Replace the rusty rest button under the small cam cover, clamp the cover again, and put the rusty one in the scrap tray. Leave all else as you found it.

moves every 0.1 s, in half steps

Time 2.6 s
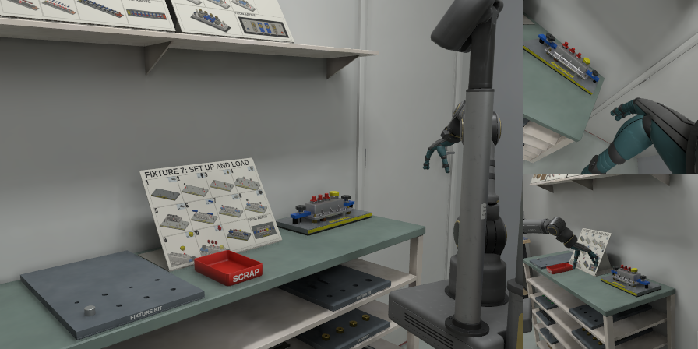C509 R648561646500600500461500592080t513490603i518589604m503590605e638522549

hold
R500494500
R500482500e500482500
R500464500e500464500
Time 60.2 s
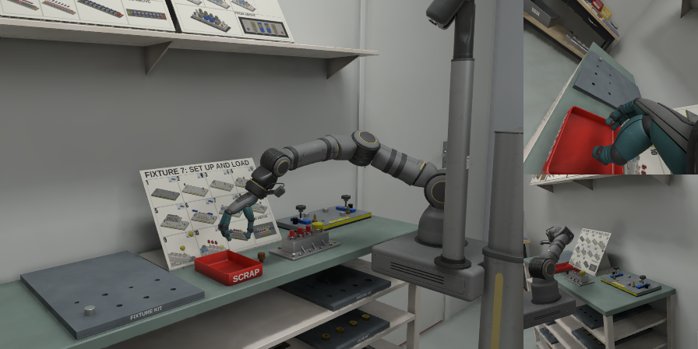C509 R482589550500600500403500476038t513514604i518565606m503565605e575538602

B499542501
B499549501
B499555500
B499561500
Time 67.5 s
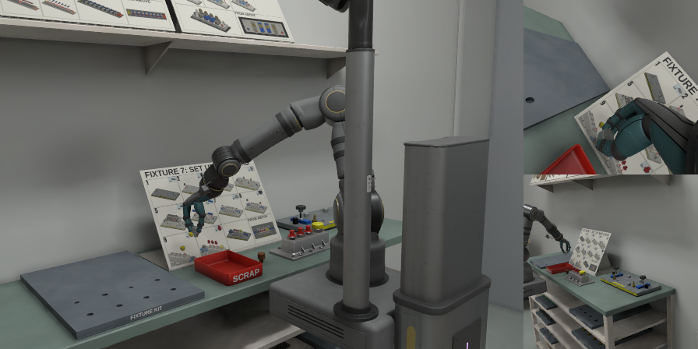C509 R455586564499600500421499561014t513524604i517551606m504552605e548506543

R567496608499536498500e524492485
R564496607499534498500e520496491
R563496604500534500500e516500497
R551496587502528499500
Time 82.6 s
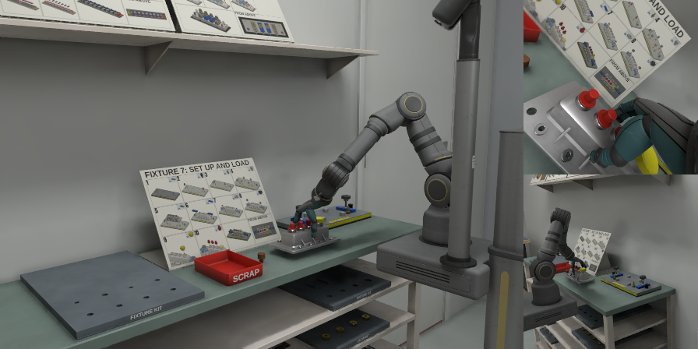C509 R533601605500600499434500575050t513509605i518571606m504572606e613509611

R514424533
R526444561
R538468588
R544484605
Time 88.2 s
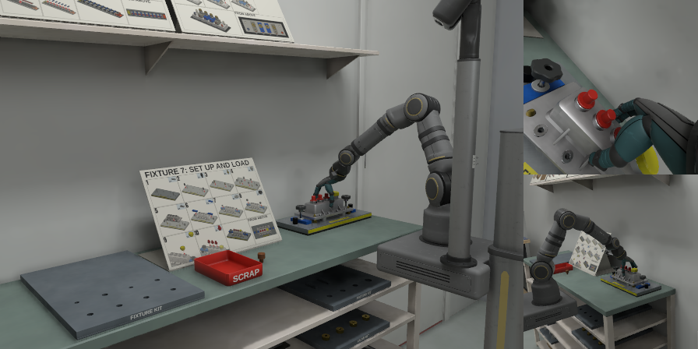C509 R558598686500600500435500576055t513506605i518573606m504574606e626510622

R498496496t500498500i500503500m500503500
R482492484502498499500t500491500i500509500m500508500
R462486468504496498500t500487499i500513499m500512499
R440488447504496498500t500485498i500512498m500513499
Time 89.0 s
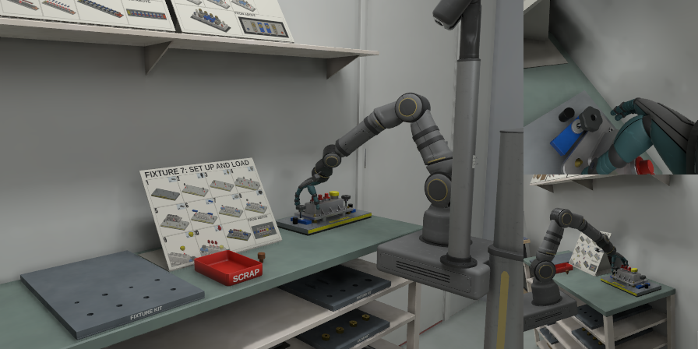C509 R539596669502600504431498572080t512489603i518588604m504589605e616509615

R451520458
R474536476502498499500
R489546490
R499548498e477516508
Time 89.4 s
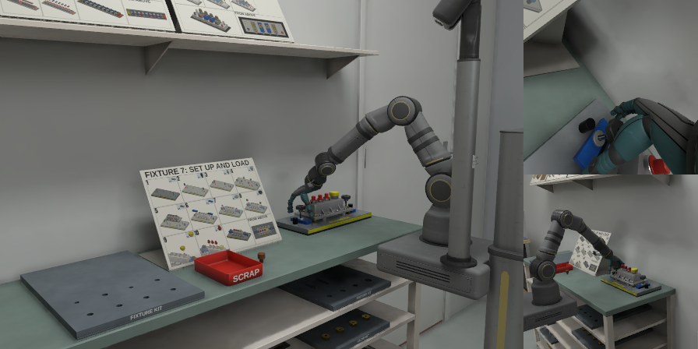C509 R534603664503600506430498571080t513489603i518589604m504590605e610512614

R501544502
R503528501
hold
hold
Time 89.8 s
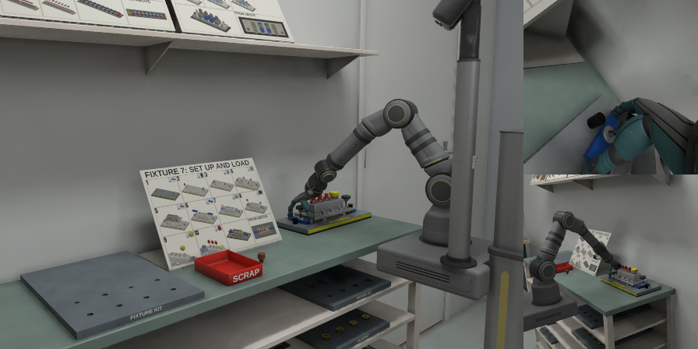C509 R534608664503600506430498571080t513489603i518589604m504590605e607513614

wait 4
R501498502
hold
hold
R501500502t500505501i499490501m500494500
hold
Rt500507501i500490501m500494500
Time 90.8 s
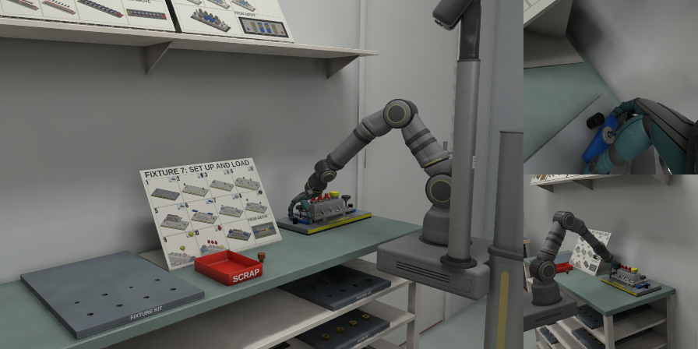C509 R534608665503600506430498571078t513493604i518583604m504585605e607514614

Rt500504500i500498501m500494500
Rt500502500m500494500
Rt500507501i500492501m500498500
Rt500516503i499485502m500495501
Rt500525502i499480501m500492501
Rt501528502i499479501m500491501
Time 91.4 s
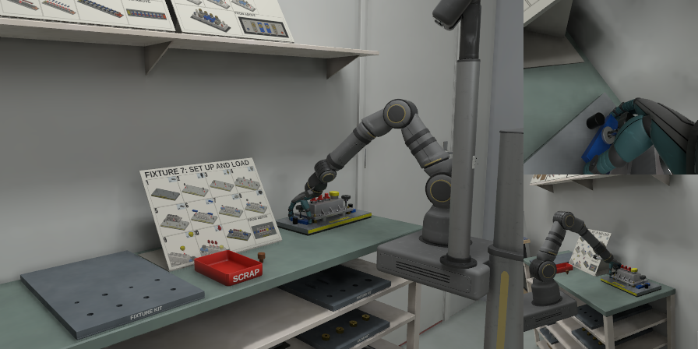C509 R534608665503600506430498571075t513495604i518582605m504583605e607514614

Rt501527501m500491500
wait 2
R501498502
R501496502
R501494502
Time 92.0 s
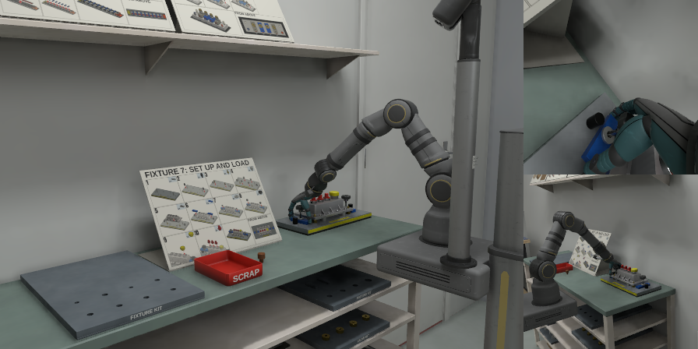C509 R534608665503600505430498571074t513495604i518582605m504583605e607514615

R501488502
R503482501
R502478499501500502500
R502476499503500503500
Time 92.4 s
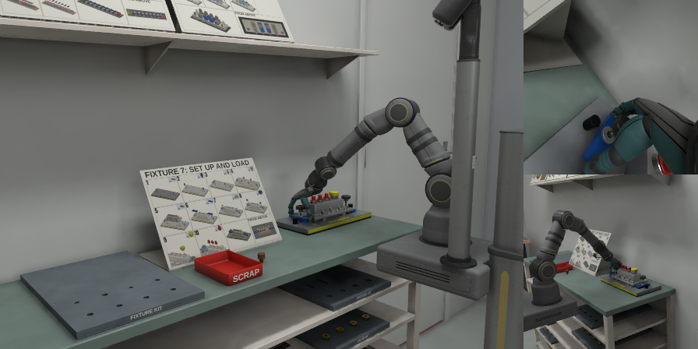C509 R534605665502600506430497571074t513495604i518583605m504583605e608513614

R502476499503500503500
R503480501503500503500
R503486501503500503500
R503490501
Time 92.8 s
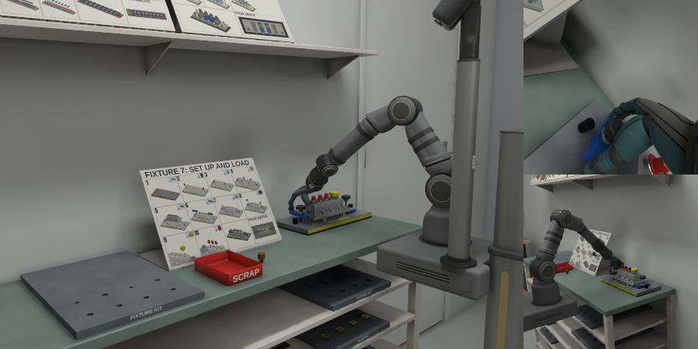C509 R534602665500600508430494571074t513495604i518582605m504583605e610511612

hold
hold
R500494500500508500500t499530500i500477500m500490500
R500494500500516500500t499532500i499475500m500489500
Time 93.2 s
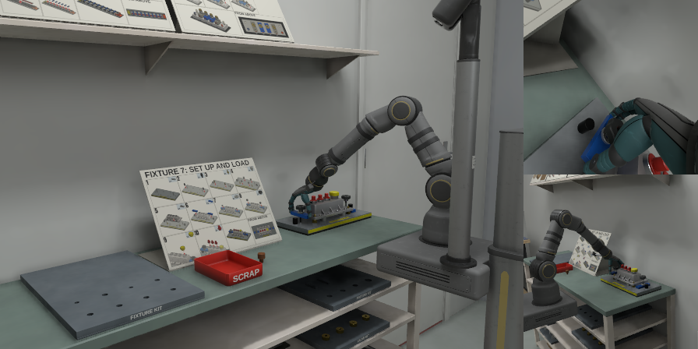C509 R534602665501600508432495573074t513495604i518582605m504582605e610511612

R500494500501522502500i499475500
R503494501501522502500t501533500
R503494501501524502500
R501494502500526500500
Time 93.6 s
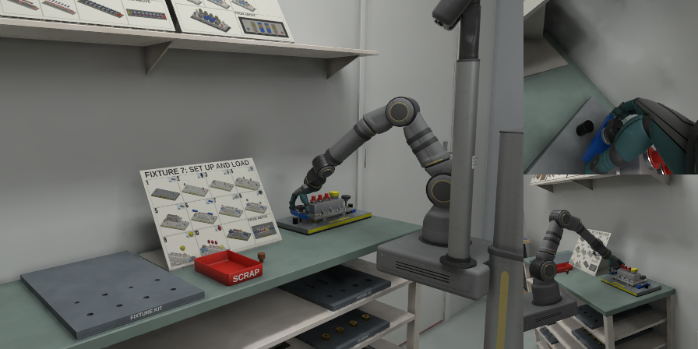C509 R534602665501600508444494582074t512495604i518582605m504582605e607512610

R501494502497532499500
R501494502495538498500
R501494502492546497500
R501494502492554497500
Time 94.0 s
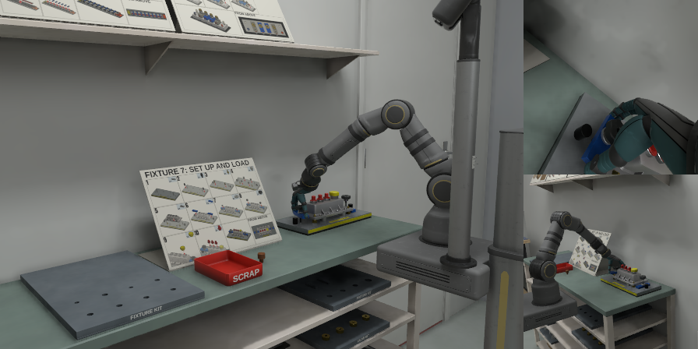C509 R534602665505600504467498594074t512495604i518582605m504582605e604514610

R501494502495560498500
R501496502497560499500
R501496502500550500500
R500496500502538499500t503533500
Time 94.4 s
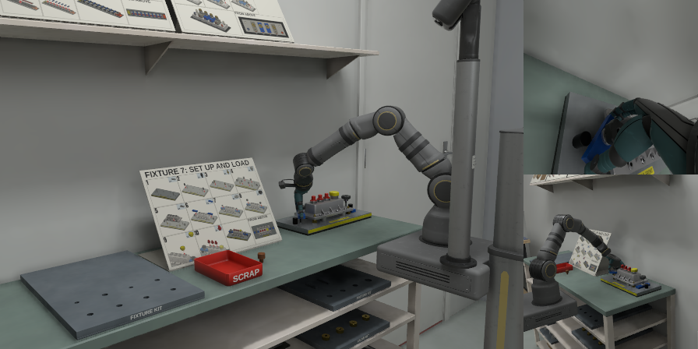C509 R534602665506600500502500600074t512495604i518582605m504582605e598518610

R503494501502522499500
hold
R503496501
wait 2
R502498499t501517502i500488501m500495500
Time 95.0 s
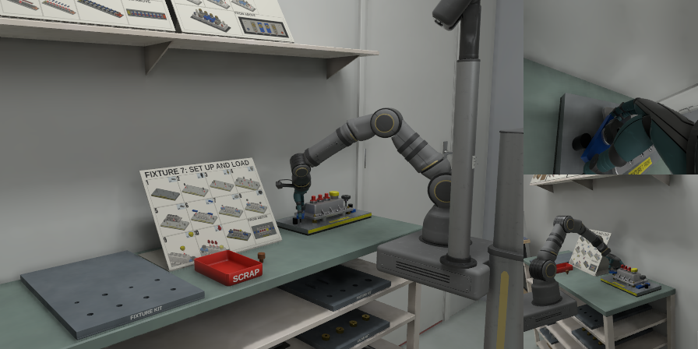C509 R534602665506600500509499600074t513495604i518582605m504582605e596520610

Rt501500500i500499500m500499500
R501500497t500499500i500501500m500501500
Rt500498500i500501500m500502500
Ri500501500m500502500
R502498499501500502500t500498499i500502500m500502500
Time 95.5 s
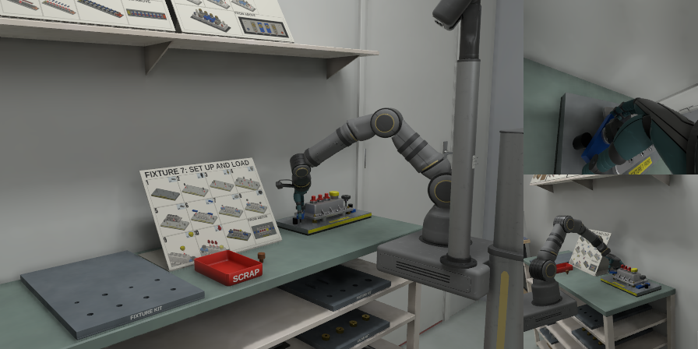C509 R534602665506600500509499600080t513492604i518585604m504585605e596520610

R504494498509502507500t500497499i500506499m500505500
R506490498517500510500m499506500
R507490497519494509500i499503500
R508492499518484505500i499499501m499504500
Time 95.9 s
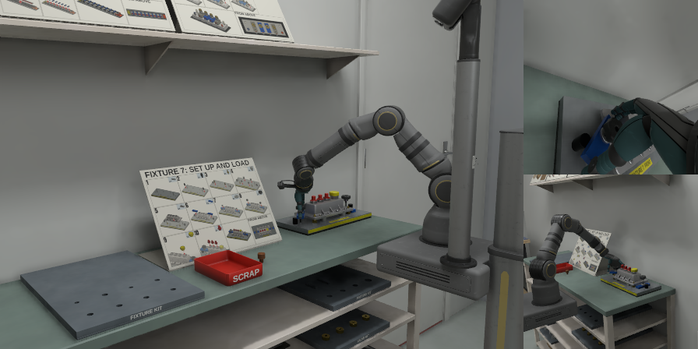C509 R534601664501600509508491599080t513490603i518591603m504590606e597517607

R512494497512476502500
R514496498504468500500m498502499
R514498503500464500500m499500499
R512502508495464498500m499499499
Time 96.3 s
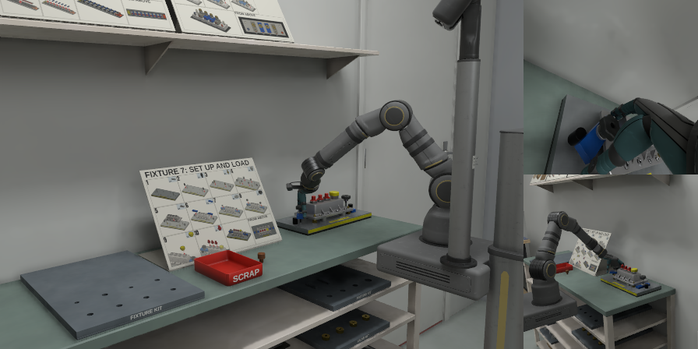C509 R536600664498599514489486598080t513489603i517589604m503592605e602513605

R503506518488466497500m500498500
R493508525483468496500
R479506522483476496500
R470506511483488496500
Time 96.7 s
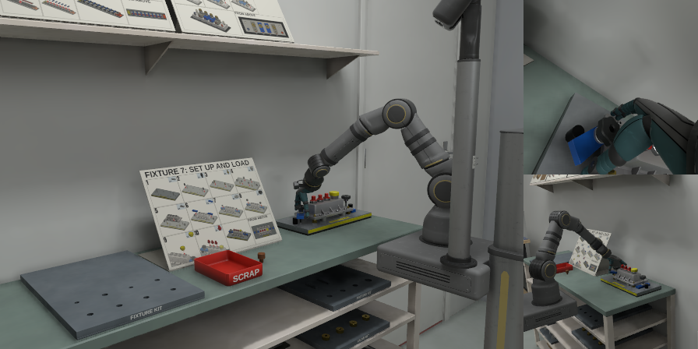C509 R535602667499600505469495595080t513489603i517588604m503591605e604513609

R469504505490498498500
R472502501496506500500
R477500503498510501500
R482498503500510500500
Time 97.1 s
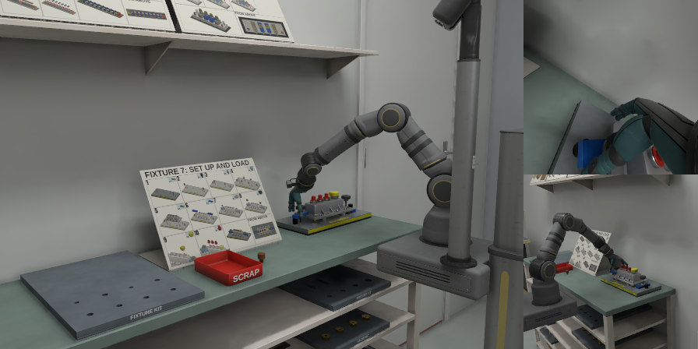C509 R530602667500600500471500596080t513489603i517588604m503590605e601516612

R489500505500508500500
R493498505
hold
R499496503t500501500
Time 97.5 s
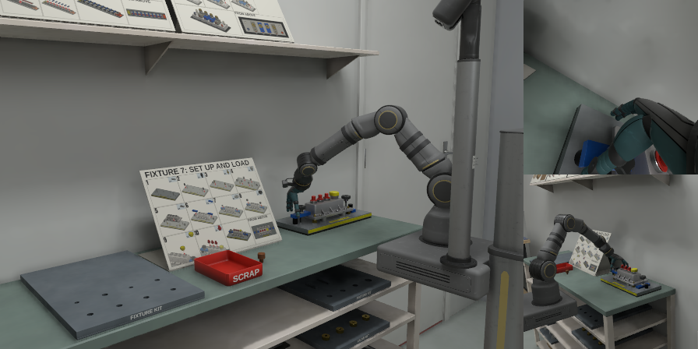C509 R528602668500600500474500597080t513489603i517588604m503590605e599518613

R501494497500496500500
R504492494500492500500
hold
hold
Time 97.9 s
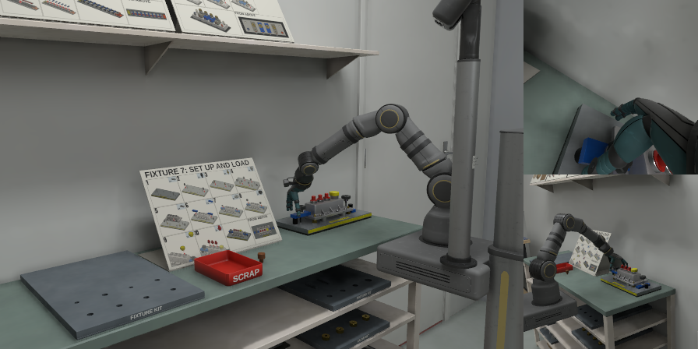C509 R528601667500600500471500596080t513490603i517588604m503590605e600517612

Rt500499500
hold
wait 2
R511480500500476500500
R522464501500452500500
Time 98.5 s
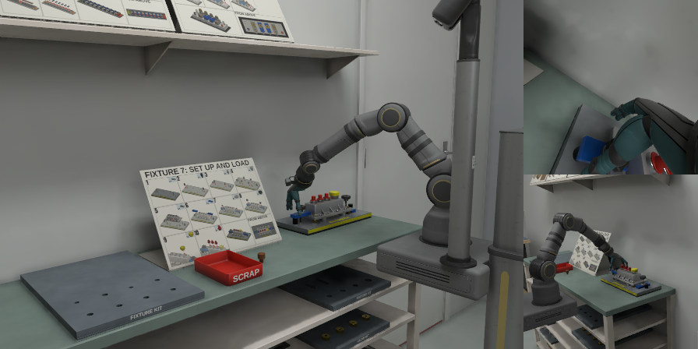C509 R529599667500600500463500593080t513489603i517588604m503590605e602516612

R546460506498436501500
R564470516498440501500
R578484538501460502500
R585492559
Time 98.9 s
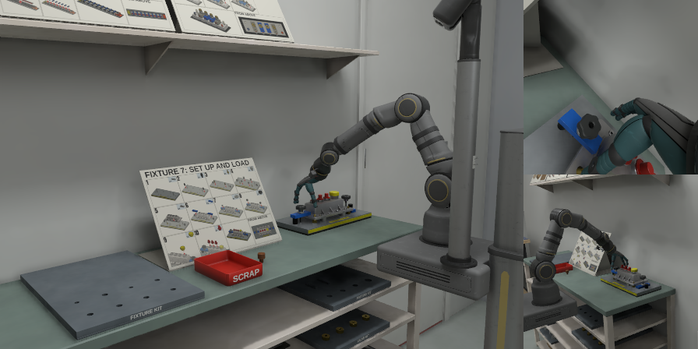C509 R541594671500600500435499576080t513489603i517588604m503590605e615510614

R588500573500498500500
R591502578500504500500
R591502580
R593502579500504500500
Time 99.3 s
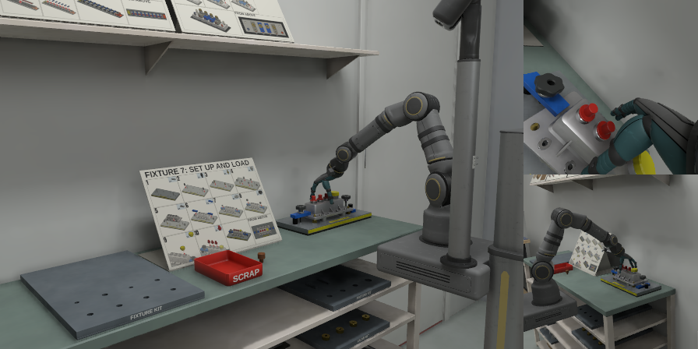C509 R558595686499600501436499577080t513489603i517588604m503590605e624509618

R591502578500504500500
R590502577e553512538
R588500577500502500500e556516539
R585502574501504502500e553520536
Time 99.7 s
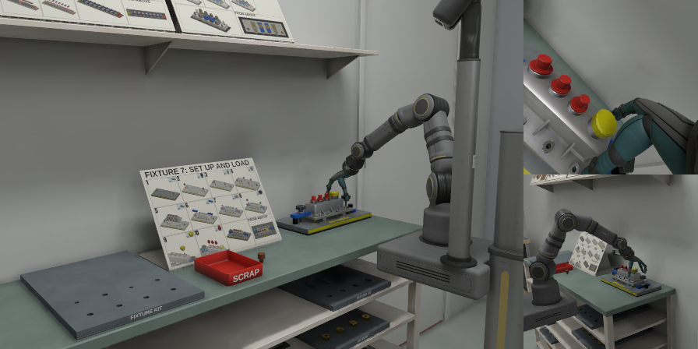C509 R574595700499600501437499578080t513489603i517588604m503590605e634511625

R567514558e540520531
R547528538
R524542520
R510550509
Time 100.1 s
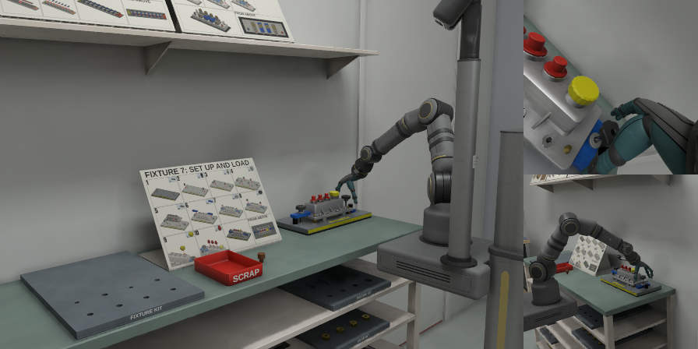C509 R583601707498600501438498579080t513489603i517588604m503590605e639515631

R501550502
R499546498
R500530500
R500514500
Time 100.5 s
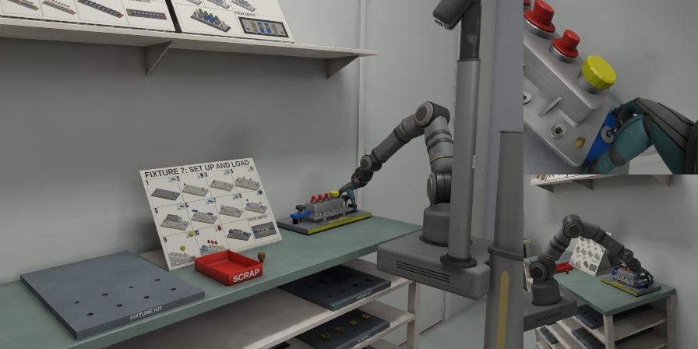C509 R582608707498600501438498579080t513489603i517588604m503590605e638517634

hold
hold
Rt500507501i500497501m500496500
Rt500510501i500495501m500494500
Rt500509501i500495501
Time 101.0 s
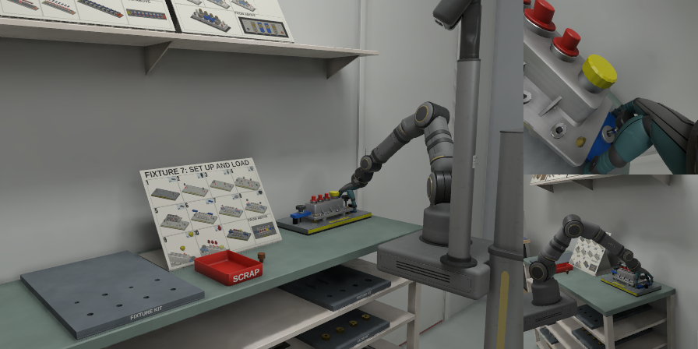C509 R582608707498600501438498579079t513494604i517586605m503586605e638518634

Rt500502501i500501500m500494501
Rm500494501
Rt500508501i501500500m500499500
Rt500519501i500493502m500497500
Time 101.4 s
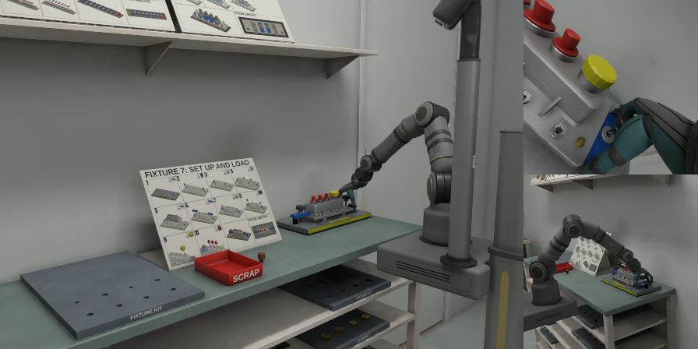C509 R582608707498600501438498579078t513494604i518586605m503585605e638517634

Rt501527501i500487503m500493500
Rt501528500i499484503m501490500
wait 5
R498502501
hold
hold
R500500500
R500498500
R500496500
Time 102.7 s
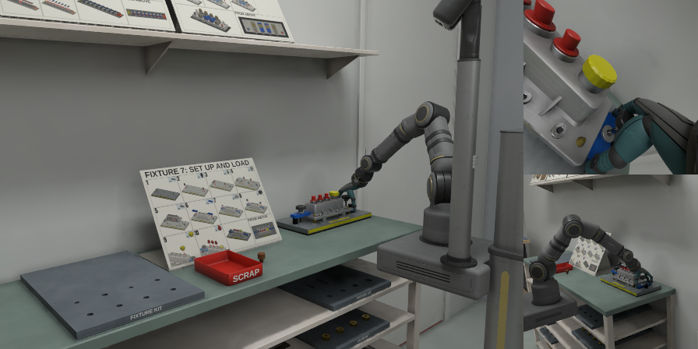C509 R583608707498600501438498579075t513497604i517585606m503585605e638517634

R498492501
R498484501
R500476500503500501500
R500474500503500503500
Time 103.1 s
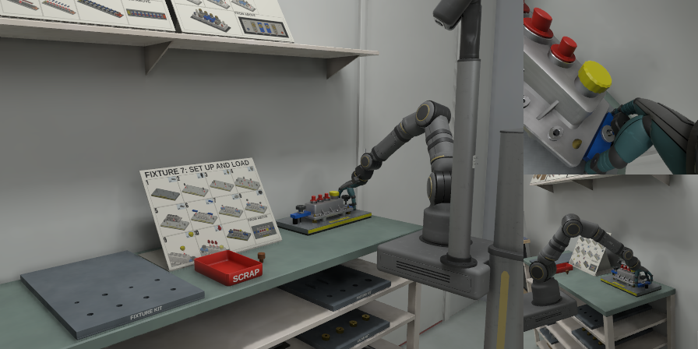C509 R583605707498600502438497579075t513497604i517585606m503585605e638517633

R500476500505500502500
R500482500503500503500
R500484500503500503500
hold
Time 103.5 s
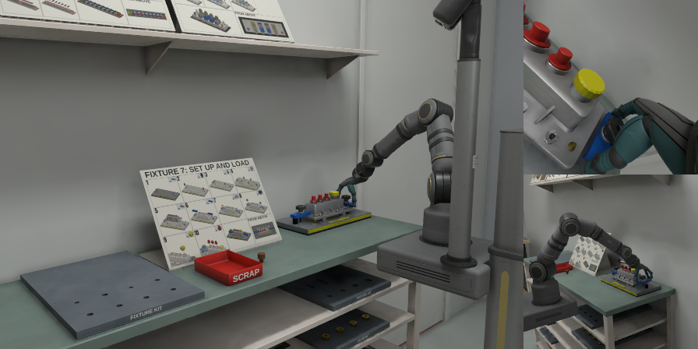C509 R583602707496600504438494579075t513497604i517585606m503585605e639515631

hold
hold
R498498501500492500500t503531499i500482503m500489501
R498496501500484500500t503532499i500481503m500488501
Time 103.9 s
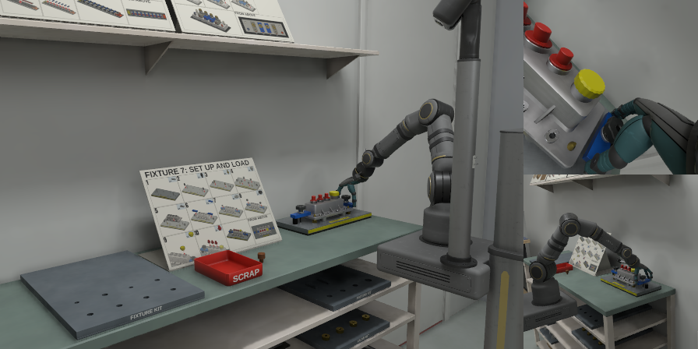C509 R582602707496600504436494577075t513497604i518585606m503585605e640515631

R500496500500480500500
R500498500500478500500m500488500
R500498500500476500500
R498498501500474500500
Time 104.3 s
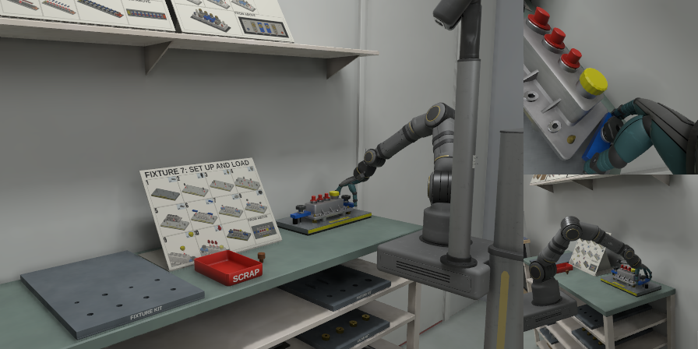C509 R583602707496600504426495567075t514497604i518585606m503584606e647519635

R498498501499468498500
R498498501497462497500
R498496501495454493500
R498496501495446493500
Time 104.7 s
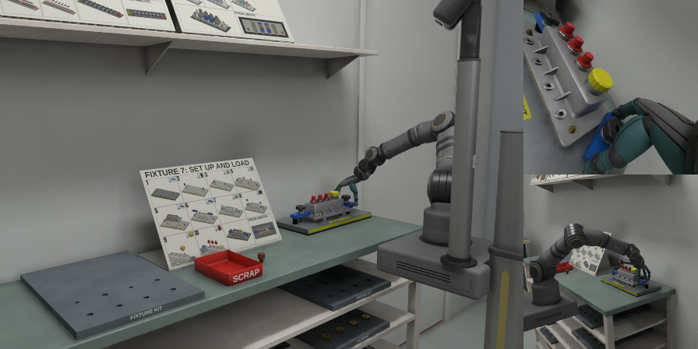C509 R583602707498600501411498545075t514497604i518584606m503584606e653526640

R498498501498442494500
R499498498499442498500
R499498498500450500500t500533499
R499498498500462500500
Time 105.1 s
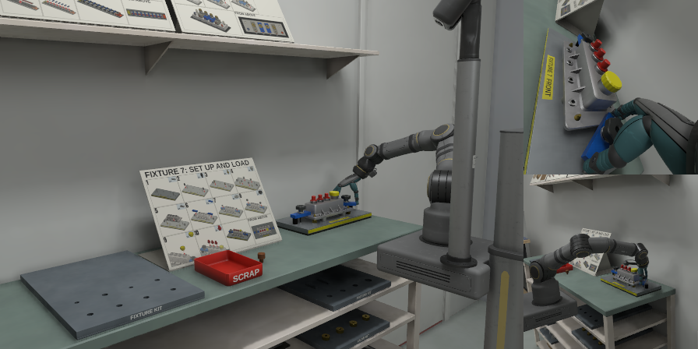C509 R583602707499600500401499512075t514497604i517585606m503584606e656537646

R499498498500478500500
hold
Rt499533499m501489500
hold
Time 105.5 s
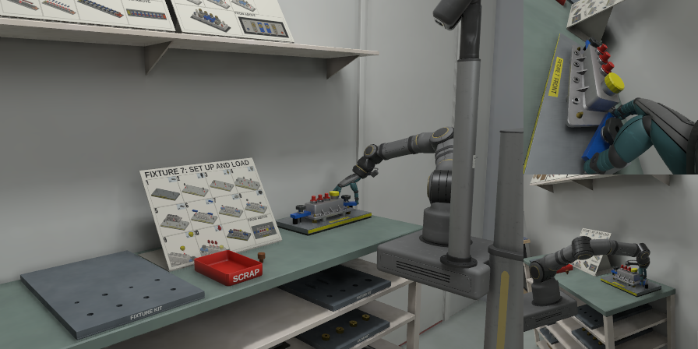C509 R583602707499600500400499505075t513497604i517585606m503584606e656539648

hold
R500500500t500517501i500491502m500494500
R502500499t501500500i499500500m499500500
Rt501499500i500501500m500501500
R502500499t501498500i500501499m500501500
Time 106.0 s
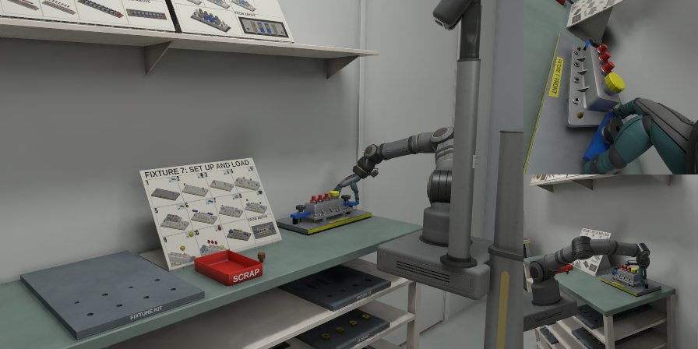C509 R583602707499600500400499505078t513495604i517586605m503586605e656539648

Rt501499500m500502500
Rt501498500m500503500
R503496501500498509500t501498500
R503492503501496517500
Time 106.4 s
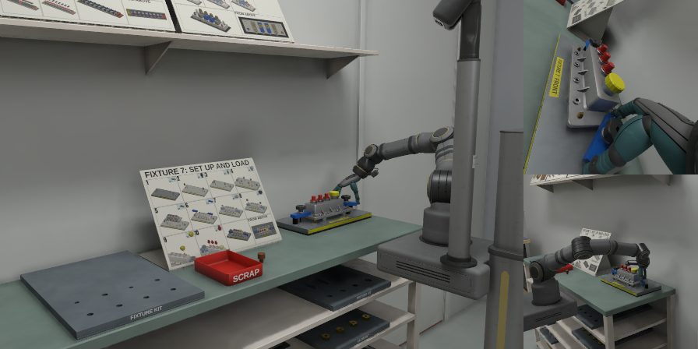C509 R583602707498600500400498505080t514492604i517585605m503588605e656539648

R507490501502504519500
R505492496501514517500
R504496489500526511500e534488479
R501498487500532504500t500499499
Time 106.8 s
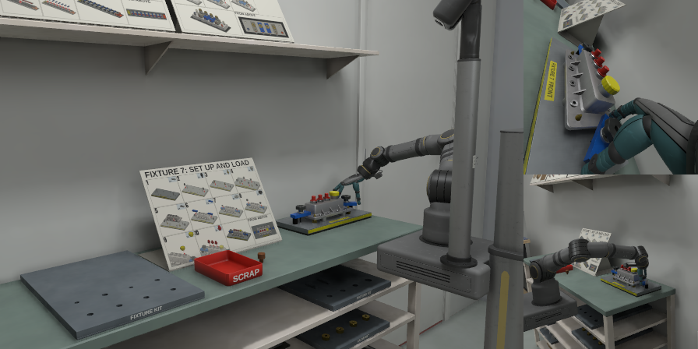C509 R583601706487599502402487512080t514492604i517583606m503589605e662540645

R496498486500536500500t499498499i500505498
R490502491498536496500
R483506501496536491500m501501500
R477508512494532485500
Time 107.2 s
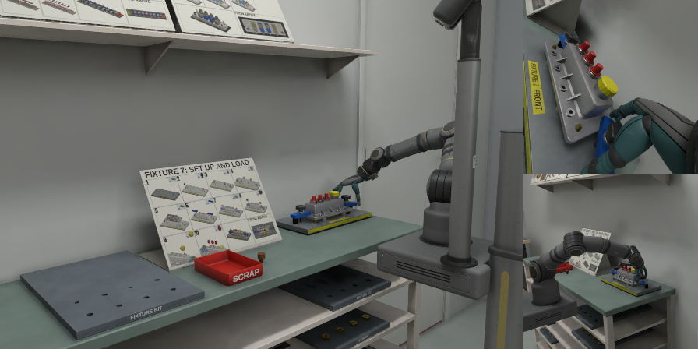C509 R582601705490599503407489535080t513490603i517585606m503589605e661532641

R483506525495522483500i501505499
R493504534495512483500
R502502534495502489500
R503502527498494496500
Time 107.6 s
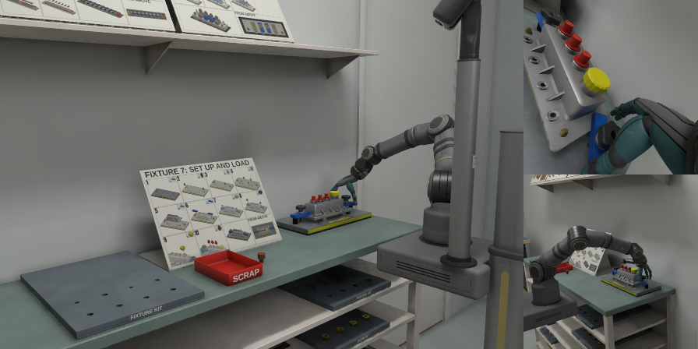C509 R580602710500600500410500544080t513490603i518589604m504590605e651529643

R501500523500490500500
R499500518500490500500t499500500
R497500512
R497500508
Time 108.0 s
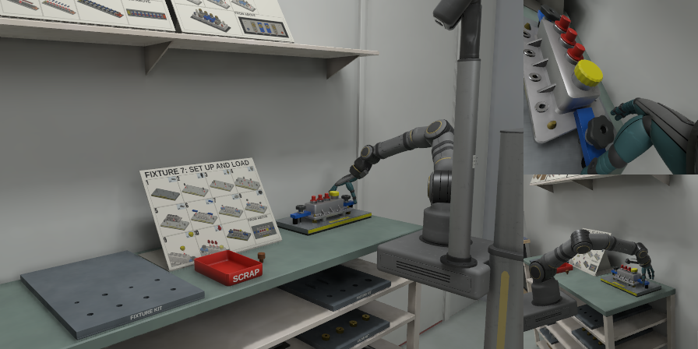C509 R580602713500600499408500539080t513489603i518589604m504590605e650533646

R500498504502498499500
hold
R504494498500504500500
R507494497500508500500
